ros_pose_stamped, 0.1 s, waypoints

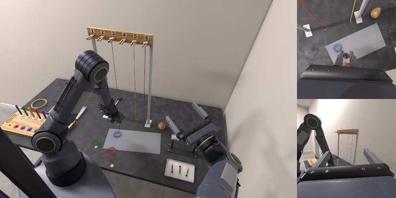R 482 -99 547, 12 98 17, 98 -15 16, 110. L 417 298 185, 34 11 -93, 30 -95 0, 19. Camera 92 -375 1001, 48 59 -65, 79 -61 3
right_pose: {position: {x: 0.4818, y: -0.0992, z: 0.5469}, orientation: {x: -0.446, y: -0.465, z: -0.612, w: 0.459}}
right_gripper: {position: 0.1100}
left_pose: {position: {x: 0.4168, y: 0.2975, z: 0.1846}, orientation: {x: -0.972, y: -0.149, z: -0.180, w: 0.028}}
left_gripper: {position: 0.0190}

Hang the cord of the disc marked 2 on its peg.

right_pose: {position: {x: 0.4818, y: -0.0985, z: 0.5471}, orientation: {x: -0.446, y: -0.466, z: -0.612, w: 0.457}}
left_pose: {position: {x: 0.4183, y: 0.3016, z: 0.2234}, orientation: {x: -0.969, y: -0.163, z: -0.184, w: 0.030}}
left_gripper: {position: 0.0142}
